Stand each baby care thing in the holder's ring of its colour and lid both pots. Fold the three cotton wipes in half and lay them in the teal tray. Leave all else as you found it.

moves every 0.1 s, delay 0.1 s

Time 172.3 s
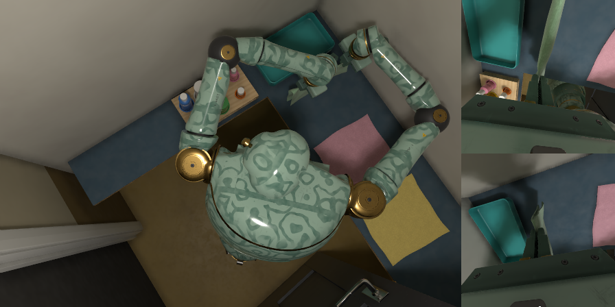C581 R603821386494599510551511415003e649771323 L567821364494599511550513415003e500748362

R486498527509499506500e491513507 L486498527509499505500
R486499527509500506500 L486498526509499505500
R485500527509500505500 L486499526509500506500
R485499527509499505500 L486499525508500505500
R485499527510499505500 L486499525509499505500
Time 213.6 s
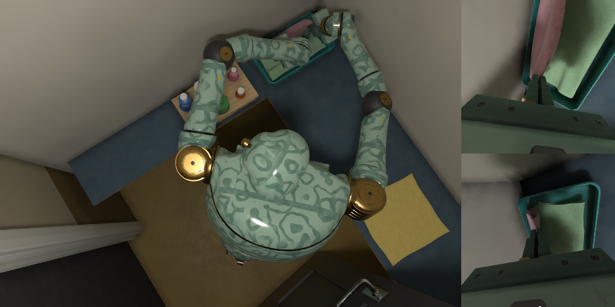C581 R582843427476589538548545425004e618790338 L546843403476589538548545425004e496763366

R506510489496500497500 L506511490496500497500
R506511490496500497500 L506511490496500497500
R506510490495500497500 L506510490495500497500
R507510489495500497500 L506510489495500497500
R507510489496500497500 L507510489496500497500
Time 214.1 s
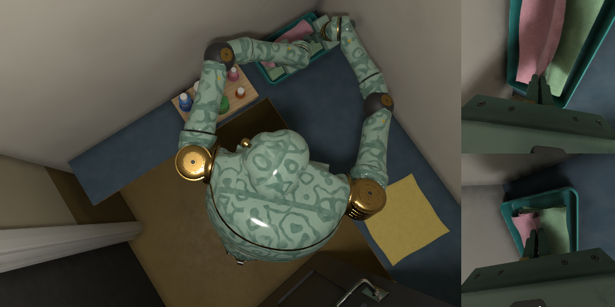C581 R585849421481593530551536422004e620791337 L550849398480593530550536422004e496767366

R507510489495500497500 L507510489496500497500
R506510489495500497500 L506511489495500497500
R505508490496500498500 L505510490495500497500
R505508491496500498500 L505508491496500497500
R504506493497500498500 L504506493497500498500
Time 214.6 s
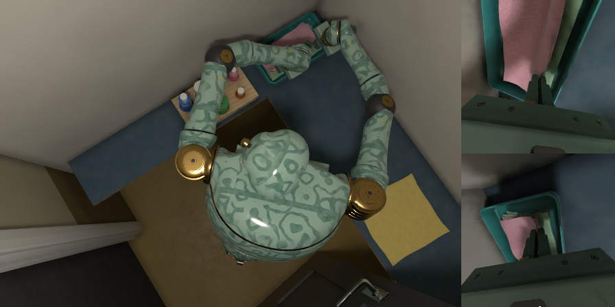C581 R588854416485596524552528419004e621792336 L553854393485596524552528419004e496771366

R503504495498500498500 L503504495498500498500
R502503496498500499500 L502503496
R501502497 L501502497499500499500
L501501498499500500500
hold
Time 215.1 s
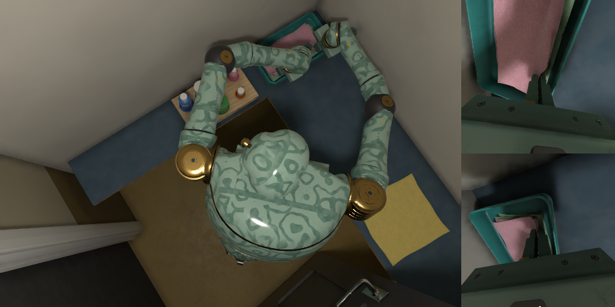C581 R590856414487597520552524418004e621792336 L554857391487597521552524418004e497773366

hold
hold
R500499499
R500499499500500500512 L500499499500500500512
hold
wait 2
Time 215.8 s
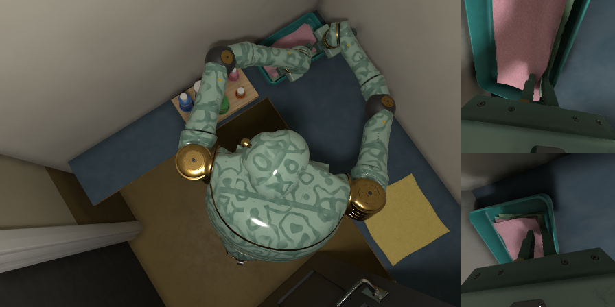C581 R590856414487597520552524418016e621792336 L554857391487597521552525418016e497773366

hold
R500497499 L500497499
R501495499 L500494499
R502491498e505500499 L501490498500500500503
R501487497500499500506 L502486497500500500506
R502481496500499499500 L502481496
